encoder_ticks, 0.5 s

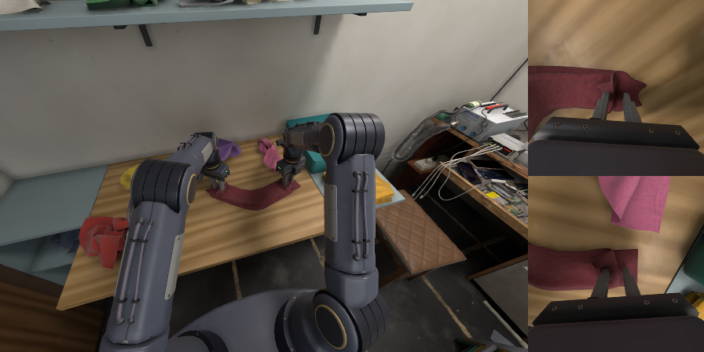R joints -9 42 -23 82 -4 56 155, 542 -272 808, -1 2 -100, 32 -95 -3, 25. L joints -34 66 -32 57 12 68 154, 595 16 807, -2 -2 -100, 63 78 -3, 25. Torso joints 409. Base. Camera 50 -23 1422, 65 -19 -73, -28 -96 0
1946,2527,1788,2976,2001,2689,3815,25,1661,2796,1683,2701,2189,2826,3796,25,409,0,0,2048

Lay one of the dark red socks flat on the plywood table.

1976,2538,1775,2936,1993,2700,3785,25,1697,2809,1672,2652,2177,2844,3774,25,409,0,0,2048
